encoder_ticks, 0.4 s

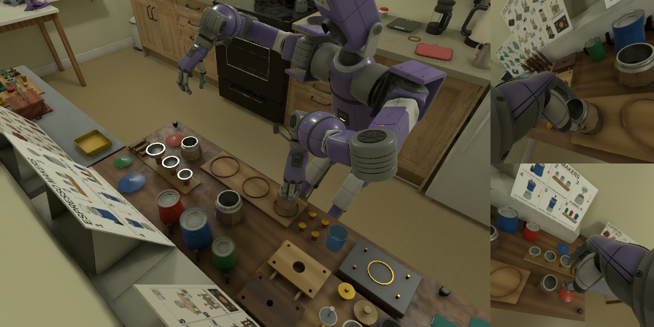R joints 130 84 -80 120 81 -79 36, 459 -341 303, 0 0 -100, 100 0 0, 36, tips 15 21 125, 24 72 126, 6 72 125, -10 40 66. L joints 124 24 -114 134 63 -104 153, 383 91 106, -1 0 -100, -75 -66 0, 48, tips 15 -13 124, 24 -76 125, 6 -76 125, -10 -42 56. Torso joints 415. Base. Camera 865 512 832, -42 -58 -70, -81 59 0
3532,3007,1141,3413,2972,1145,2460,36,15,21,125,24,72,126,6,72,125,-10,40,66,3460,2323,757,3574,2766,866,3783,48,15,-13,124,24,-76,125,6,-76,125,-10,-42,56,415,0,0,2048

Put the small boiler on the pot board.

3533,3007,1142,3413,2972,1145,2459,35,15,21,125,24,72,126,6,72,126,-10,40,66,3421,2312,721,3550,2711,881,3795,34,16,-35,120,23,-64,123,6,-65,122,-10,-41,57,415,0,0,2048
